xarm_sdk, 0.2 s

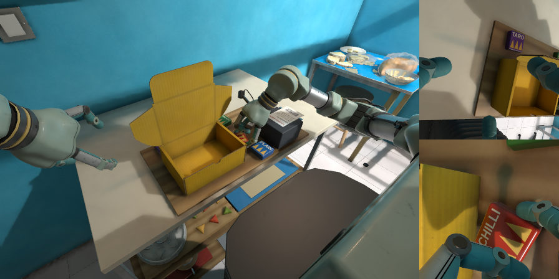R 499 -146 41, 27 50 -82, -39 -72 -57, 56, tips 0 28 102, 35 20 147, -35 20 147. L 492 258 219, 44 -37 -82, 63 -53 57, 88, tips 0 52 147, 45 -26 147, -45 -26 147. Base. Camera 110 213 503, 62 -40 -67, -56 -83 -3
right.set_servo_cartesian([499.4, -145.9, 41.1, -145.0, 0.0, -28.4])
right.set_gripper_position(337)
right.move_thumb(0.0, 27.9, 101.8)
right.move_index(35.2, 19.9, 146.8)
right.move_middle(-34.8, 20.1, 147.0)
left.set_servo_cartesian([491.6, 257.7, 218.9, 144.9, 0.0, 49.8])
left.set_gripper_position(524)
left.move_thumb(0.0, 52.2, 146.8)
left.move_index(44.7, -25.7, 146.9)
left.move_middle(-44.7, -25.7, 146.9)
base.move(0.0, 0.0, 0.0)

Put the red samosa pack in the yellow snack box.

right.set_servo_cartesian([498.3, -148.0, 55.2, -145.0, 0.0, -28.4])
right.set_gripper_position(247)
right.move_thumb(0.0, 27.7, 101.9)
right.move_index(28.7, 18.9, 146.0)
right.move_middle(-28.6, 18.6, 146.0)
left.set_servo_cartesian([504.5, 253.0, 224.0, 146.0, -0.4, 45.4])
left.set_gripper_position(517)
left.move_thumb(0.0, 51.4, 146.8)
left.move_index(44.8, -25.5, 146.4)
left.move_middle(-44.8, -25.5, 146.4)
